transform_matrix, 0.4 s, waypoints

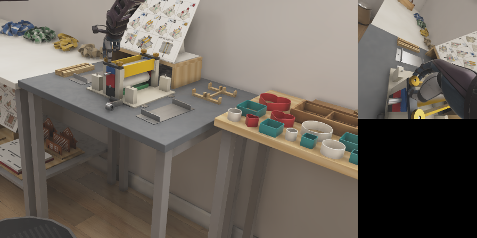R 434 57 974, 0 0 -100, 32 95 0, 30, tips 13 22 104, 23 65 106, 7 64 107, -8 34 56, -18 33 50. Base. Camera -288 -1295 1415, 57 71 -40, 80 -60 8
matrix: -0.949 0.316 -0.003 0.434 0.316 0.949 0.002 0.057 0.004 0.001 -1.000 0.974; gripper: 0.030; thumb: 0.013 0.022 0.104; index: 0.023 0.065 0.106; middle: 0.007 0.064 0.107; ring: -0.008 0.034 0.056; little: -0.018 0.033 0.050
base: 0.000 0.000 0.000

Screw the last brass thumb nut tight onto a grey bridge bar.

matrix: -0.944 0.331 -0.002 0.432 0.331 0.944 -0.005 0.068 0.000 -0.005 -1.000 0.972; gripper: 0.023; index: 0.020 0.057 0.105; middle: 0.005 0.056 0.105
base: 0.001 -0.001 -0.002
